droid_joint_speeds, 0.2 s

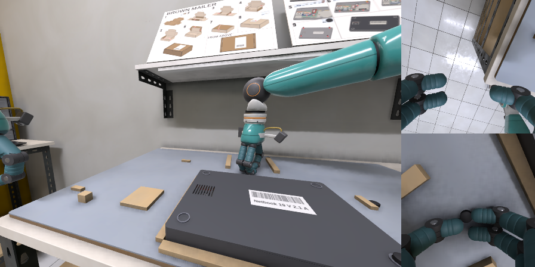R joints 106 55 -82 86 92 -79 -80, 571 -153 807, 1 1 -100, -70 71 0, 6, tips 0 -14 129, 12 12 130, -12 7 130. L joints 66 102 -44 119 -83 79 -51, 413 382 853, 0 0 -100, 1 -100 0, 47, tips 0 32 129, 12 -31 131, -12 -31 130. Torso joints 391. Base. Head 0 8. Camera 189 0 977, 99 0 -14, 0 -100 0

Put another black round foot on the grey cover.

[0.00, 0.00, 0.00, 0.00, 0.00, 0.00, 0.00, 0.98, 0.000, 0.022, -0.007, 0.000, -0.009, -0.004, 0.000, 0.009, -0.006, 0.00, 0.00, 0.00, 0.00, 0.00, 0.00, 0.00, 0.63, 0.000, 0.000, 0.000, 0.000, 0.000, 0.000, 0.000, 0.000, 0.000, 0.000, 0.000, 0.000, 0.00, 0.00, 0.00]
